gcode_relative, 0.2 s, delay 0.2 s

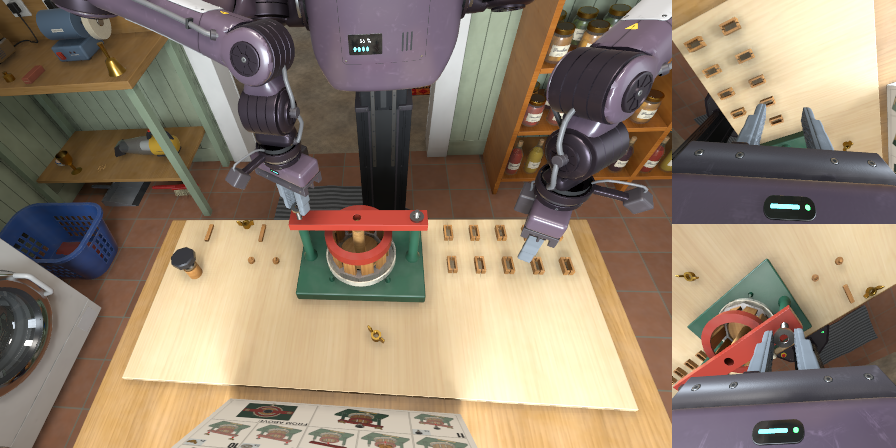R 401 -162 219, 0 0 -100, -51 -86 0, 25. L 471 241 194, 0 0 -100, 89 -45 0, 44. Base. Camera 832 -1 728, -60 -13 -79, -7 99 -11

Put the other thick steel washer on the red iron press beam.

T1 G91 G1 X0.9 Y-0.9 Z-10.5 A0.0 B0.0 C0.0 S0.6
